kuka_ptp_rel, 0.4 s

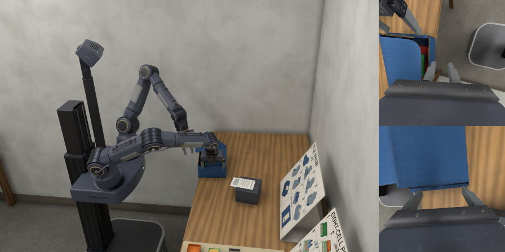R joints -5 62 24 61 -21 61 -67, 595 27 84, -2 38 -93, 100 8 1, 100. L joints -9 25 11 112 -33 40 -44, 447 99 124, 22 -13 -97, -97 -10 -20, 30. Torso joints 477. Base. Camera 817 -1514 1127, -19 87 -45, 98 19 -6

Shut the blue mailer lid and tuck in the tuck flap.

R: PTP_REL {A1 -0.33, A2 3.03, A3 -0.60, A4 -3.43, A5 -0.08, A6 0.82, A7 -0.47}
L: PTP_REL {A1 5.19, A2 3.36, A3 3.23, A4 -9.71, A5 8.48, A6 13.24, A7 -10.76}
